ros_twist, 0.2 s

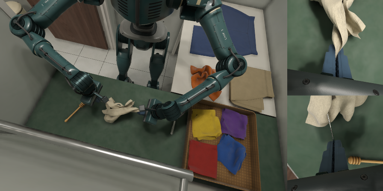R 453 -156 869, 1 0 -100, 99 -16 1, 1. L 478 76 871, -8 -57 -82, -99 12 1, 2. Base. Camera 638 89 1530, -36 -2 -93, -17 99 5

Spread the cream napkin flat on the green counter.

right_twist: {linear: {x: 0.000, y: 0.000, z: 0.000}, angular: {x: 0.00, y: 0.00, z: 0.00}}
right_gripper: {position: 0.000}
left_twist: {linear: {x: 0.000, y: 0.000, z: 0.000}, angular: {x: 0.00, y: 0.00, z: 0.00}}
left_gripper: {position: 0.000}
cmd_vel: {linear: {x: 0.000, y: 0.000}, angular: {z: 0.00}}
